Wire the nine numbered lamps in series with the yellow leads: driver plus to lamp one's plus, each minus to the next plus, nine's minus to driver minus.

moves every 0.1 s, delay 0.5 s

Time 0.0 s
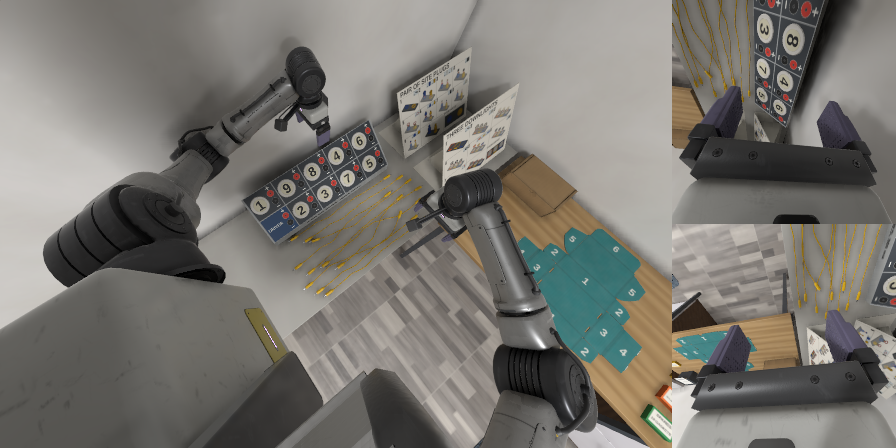C572 R567647301500600500441500581094e583606221 L486643372500600500441500580094e418625336 E554572

hold
B501500494
B503500480
B507500462
B510500446
B511501438
B510502438
B509501447
B506501462
B503501481
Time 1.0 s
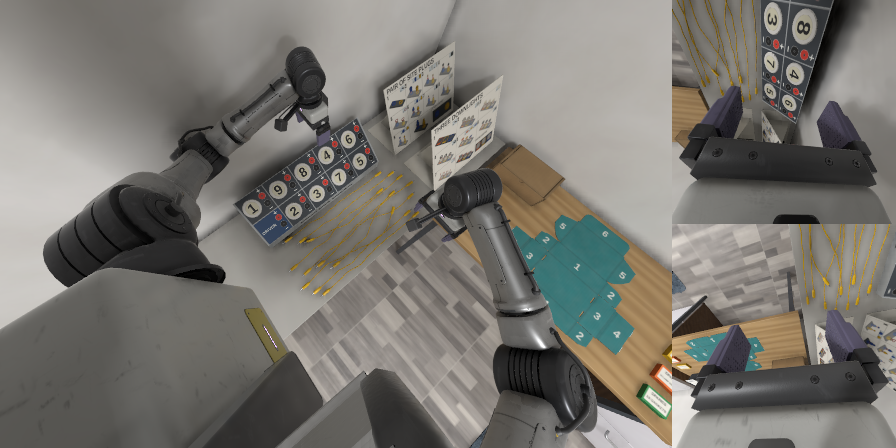C572 R568647301500600500441500581094e582606223 L486643372500600500441500581094e415625334 E554572

hold
hold
hold
hold
hold
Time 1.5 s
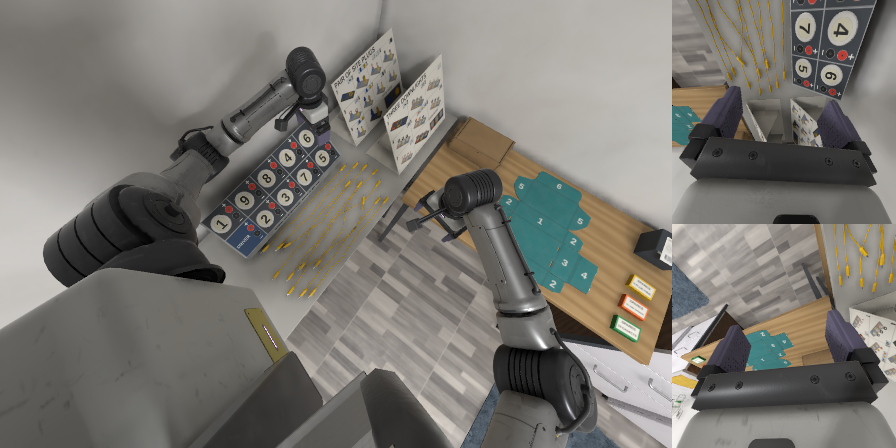C572 R568647301500600500441500581094e583606221 L486643372500600500441500580094e418625336 E554572

hold
L500501500
L500504499501501501500
L499509498503503502500
L499514497505505502500e497506493
L498519496507507503500e496509490
L498524493508509504500e495511488
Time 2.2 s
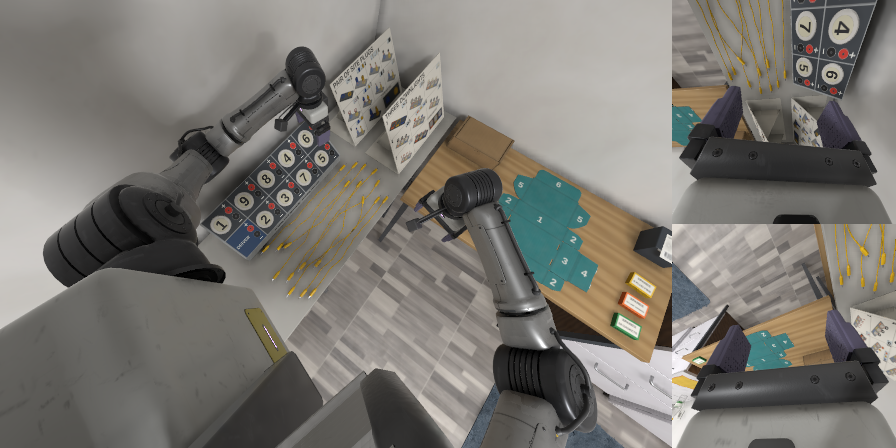C572 R567647301500600500441500581094e583606221 L486643372500600500441500580094e418625336 E554572

L497527491509511505500e493511486
L496530489511513506500e491512483
L496531487513516507500e489512481
L495532484513519507500e487513479
L495530480514521508500e486513476
